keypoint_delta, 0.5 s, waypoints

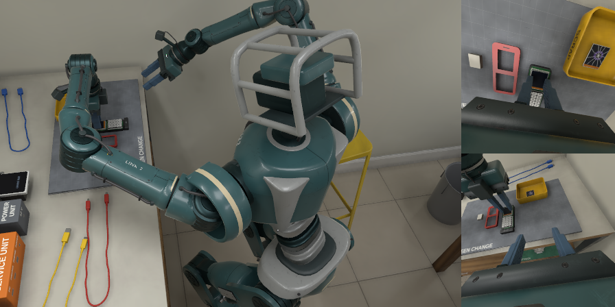R -221 825 1026, -77 61 -17, -21 0 98, 55. L -358 883 885, 0 100 0, -21 0 98, 23. Base. Camera 921, 4 75 66, 100 -6 0

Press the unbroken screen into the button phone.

R500500500 L500510500 B500500500
